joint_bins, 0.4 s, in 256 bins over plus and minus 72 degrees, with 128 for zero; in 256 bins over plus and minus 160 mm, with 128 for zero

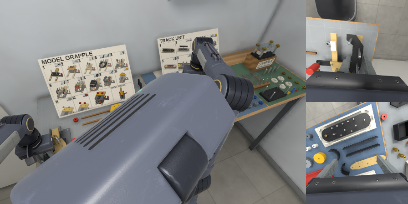R joints 0 12 -28 76 -12 84 -7, 410 -454 161, 0 0 -100, 34 94 0, 110. L joints 19 13 24 107 -28 66 13, 402 250 61, 0 0 -100, 9 100 0, 34. Torso joints 411. Base. Camera -67 44 749, 59 -34 -73, -47 -88 4

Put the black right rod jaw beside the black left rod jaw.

128 128 128 128 128 128 128 255 125 123 130 118 133 142 125 78 128 128 128 128
